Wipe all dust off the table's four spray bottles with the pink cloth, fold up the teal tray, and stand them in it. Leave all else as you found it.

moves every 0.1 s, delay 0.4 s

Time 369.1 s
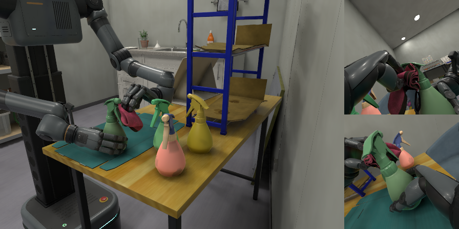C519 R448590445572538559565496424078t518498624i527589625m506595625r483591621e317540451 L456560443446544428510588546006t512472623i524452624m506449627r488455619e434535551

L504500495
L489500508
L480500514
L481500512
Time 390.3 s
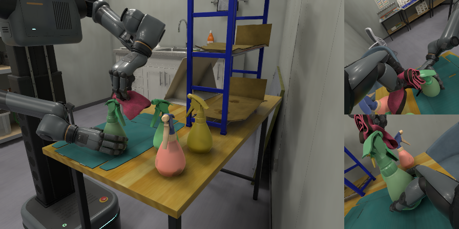C519 R449590445571538559565497424077t519498624i527589625m506595625r483591621e317540452 L456546432485598510556500583006t512474623i523453624m506450626r488455619e454512531

hold
Rt498535500
hold
hold
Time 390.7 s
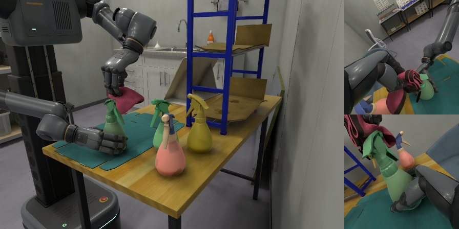C519 R449590445571538559565496424077t518498624i527589625m506595625r483591621e317540451 L450545436486599509556500583006t512474623i524453624m506450626r488455619e454515535

L495504504493497490500
L490506508486493480500
L484508513482491476500
L482510514481492476500
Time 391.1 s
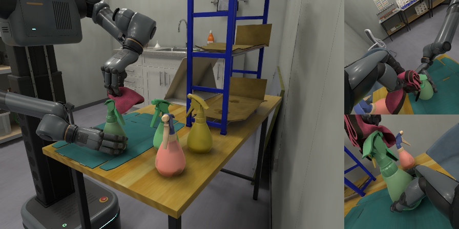C519 R449590445571538559565496424077t518498624i527589625m506595625r483591621e317540451 L450545436486599509556500583006t512474623i524453624m506450626r488455619e454515535

L481513514486495483500
L482515512493497491500
L489512507
L496508502
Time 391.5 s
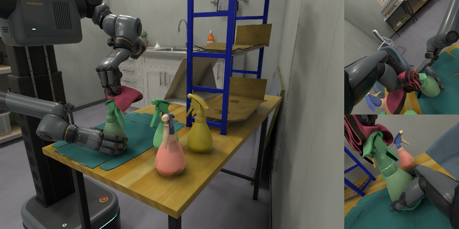C519 R449590445571538559565496424077t519498624i527589625m506595625r483591621e317540451 L447546439509599492549502587006t512474623i523453624m506450626r488455619e452522548

hold
hold
hold
L502504498
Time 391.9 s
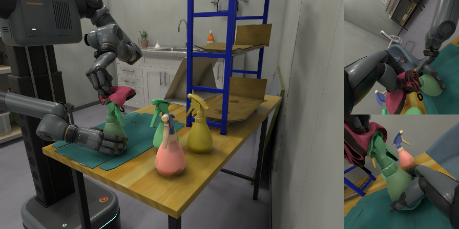C519 R449590445571538559565496424077t519499624i527589625m506595625r483591621e317540451 L441549444527594480544507589006t511474623i523453624m506450626r488455619e446529559

L508501494
L510499492
L500503500
Rt495535500r501494500 L492507506
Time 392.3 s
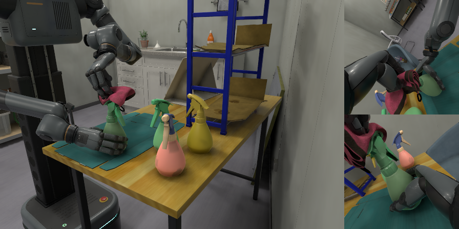C519 R449590445571538559565497424077t519499624i527589625m506595625r483591621e317540451 L440550444527594480544507589006t511474623i523453624m506450626r488455619e446529559

L501503499
L511499492
L503501498500500500500
L494506505
